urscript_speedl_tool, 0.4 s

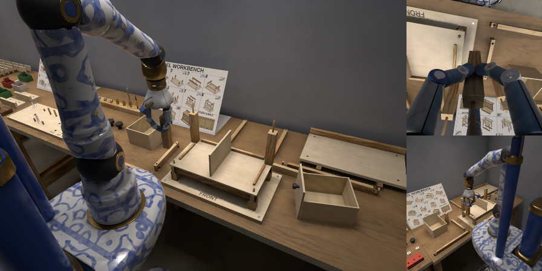R -159 474 752, -1 100 1, -64 -1 77, 20, tips 0 -9 147, 9 6 146, -29 17 148. Base. Camera 697, -3 56 83, 100 5 0

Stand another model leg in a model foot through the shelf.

speedl(in_tool([0.033, -0.101, 0.038, -0.01, -0.01, 0.34]), a=5)
rq_move(247)
set_thumb([0.000, 0.000, 0.000])
set_index([0.000, 0.000, 0.000])
set_middle([0.000, 0.000, 0.000])
set_base([0.000, 0.000, 0.000])
